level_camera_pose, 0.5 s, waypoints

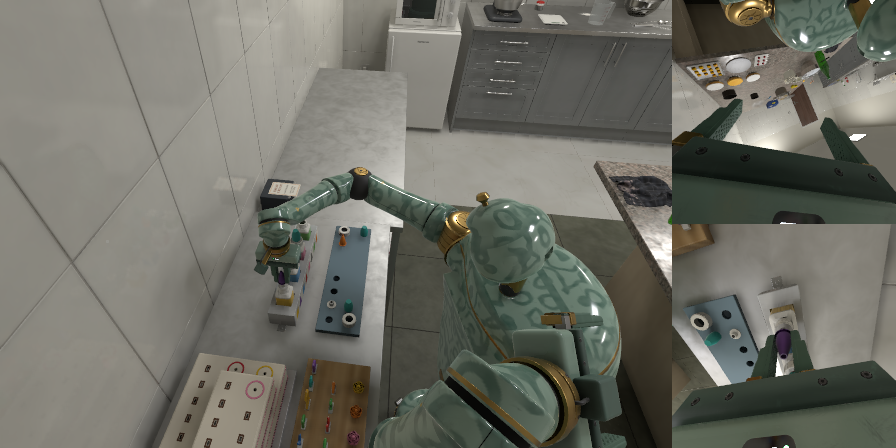R -151 870 691, 0 100 0, -99 0 14, 20. L 281 410 188, 81 48 34, -4 -54 84, 110. Base. Camera 1846, 0 69 72, 100 0 0
R462717423500600500401500514020 L570602297581548534496446584110 B500500500

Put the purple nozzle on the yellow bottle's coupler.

R462722423500600499401500514016
